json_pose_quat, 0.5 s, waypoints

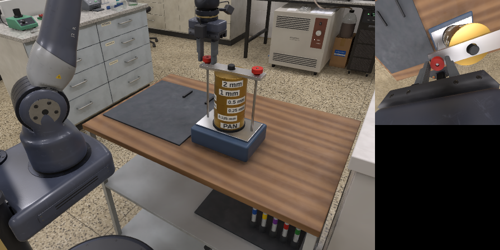R 529 -178 299, 0 1 -100, -5 -100 -1, 39. Base. Camera -217 -654 628, 66 51 -55, 58 -81 -4
{"arm": {"position": [0.529, -0.178, 0.299], "rotation": [0.003, -1.000, 0.025, 0.000], "gripper": 0.039}, "base": [0.000, 0.000, 0.000]}

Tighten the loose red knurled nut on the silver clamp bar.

{"arm": {"position": [0.529, -0.179, 0.300], "rotation": [0.002, -0.984, -0.178, 0.001]}}
